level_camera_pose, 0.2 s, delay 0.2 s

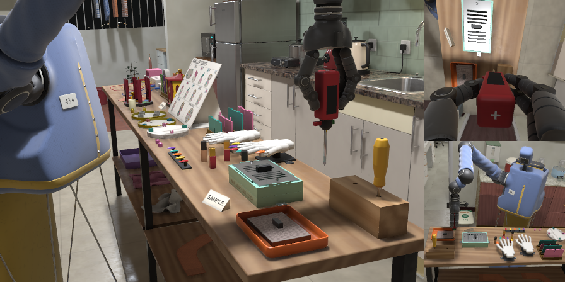R 252 188 1049, 0 100 0, 95 0 32, 36, tips 0 -29 176, 15 29 178, -15 29 178. Base. Camera 1300, -1 25 97, 100 4 0
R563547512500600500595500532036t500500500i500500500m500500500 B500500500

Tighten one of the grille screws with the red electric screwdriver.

R543549521500600501595499532021t500528489i500477492m500476492
